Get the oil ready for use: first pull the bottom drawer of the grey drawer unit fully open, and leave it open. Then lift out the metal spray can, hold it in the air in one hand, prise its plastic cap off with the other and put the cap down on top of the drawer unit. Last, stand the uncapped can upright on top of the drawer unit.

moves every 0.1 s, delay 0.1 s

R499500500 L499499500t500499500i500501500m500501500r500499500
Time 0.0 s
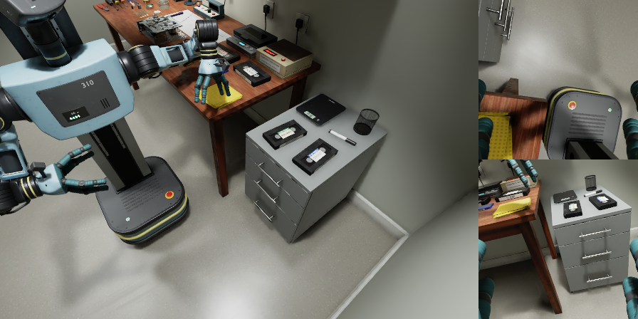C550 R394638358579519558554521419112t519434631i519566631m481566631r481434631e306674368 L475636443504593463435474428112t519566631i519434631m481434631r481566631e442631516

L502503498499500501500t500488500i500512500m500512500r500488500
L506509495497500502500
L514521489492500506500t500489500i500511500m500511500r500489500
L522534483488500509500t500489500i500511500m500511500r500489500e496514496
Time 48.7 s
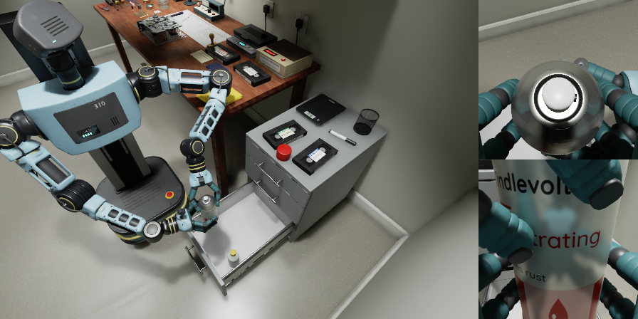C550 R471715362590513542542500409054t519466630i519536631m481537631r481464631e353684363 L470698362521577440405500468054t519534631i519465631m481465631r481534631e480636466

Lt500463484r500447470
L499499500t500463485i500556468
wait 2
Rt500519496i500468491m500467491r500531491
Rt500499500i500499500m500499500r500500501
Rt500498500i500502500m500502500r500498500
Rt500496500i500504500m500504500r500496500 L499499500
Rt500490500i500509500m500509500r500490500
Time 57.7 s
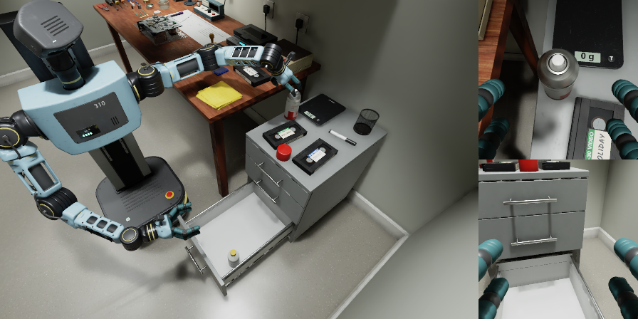C550 R455712354590513542542500409089t519448631i519553631m481553631r481447631e335690358 L553649480544580540567500425085t519551631i519449631m481449631r481551631e467627499

hold
hold
hold
hold
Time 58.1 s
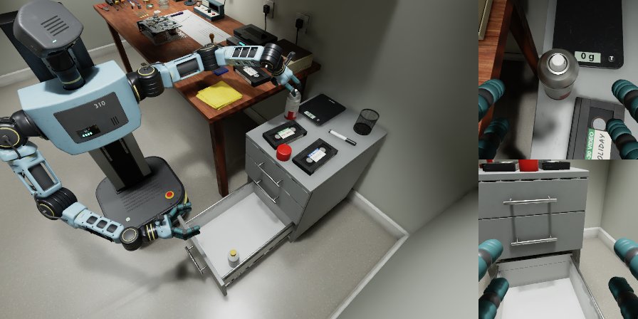C550 R454712354590513542542500409089t519448631i519553631m481553631r481447631e335690358 L553649480544580540567500426085t519551631i519449631m481449631r481551631e467627499

done
